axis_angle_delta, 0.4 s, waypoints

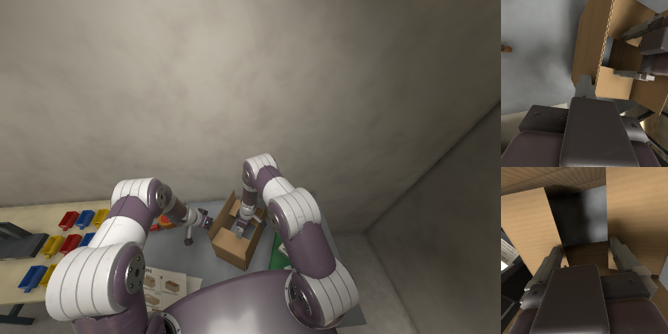R 428 -97 188, -2 15 -99, 77 -63 -11, 94. L 446 51 265, 16 -39 -91, -61 -76 22, 0. Base. Camera 20 -21 1068, 66 -18 -73, -26 -97 0

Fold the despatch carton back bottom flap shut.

right position: 0.1 0.0 -0.1; rotation: 0.81 -0.27 -0.52 0.2; gripper: 9.4
left position: -2.7 -3.3 -1.9; rotation: -0.55 0.77 -0.33 0.3
